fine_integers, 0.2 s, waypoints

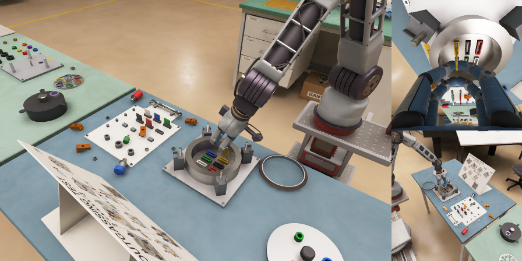R 723 -254 89, 0 -35 -94, 100 0 0, 0, tips 18 -7 147, 18 8 147, -18 6 146, -18 -6 146. Base. Camera 1280 48 665, -62 -45 -64, -60 80 2
72323,-25397,8891,20308,20326,-3665,0,1843,-700,14653,1842,799,14656,-1842,556,14611,-1842,-568,14613,0,0,0

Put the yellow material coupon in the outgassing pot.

72325,-25395,8290,20359,20284,-3608,0,1842,204,14230,1842,-585,14053,-1842,-624,14081,-1842,614,14083,-1,2,1
